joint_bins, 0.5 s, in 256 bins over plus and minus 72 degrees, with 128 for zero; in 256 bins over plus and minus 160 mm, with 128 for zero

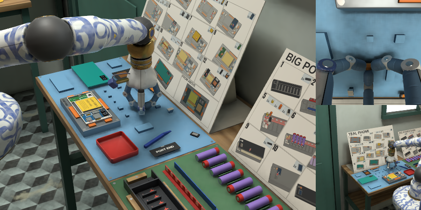R joints -109 -69 -107 97 -70 72 -27, 502 -218 9, 0 0 -100, 69 72 0, 10, tips 0 -13 133, 12 7 133, -11 7 133. Torso joints 480. Base. Camera -206 -1054 717, 57 62 -53, 73 -68 0

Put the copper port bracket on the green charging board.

128 128 128 128 128 128 128 0 128 129 126 125 127 125 130 127 125 128 128 128 128
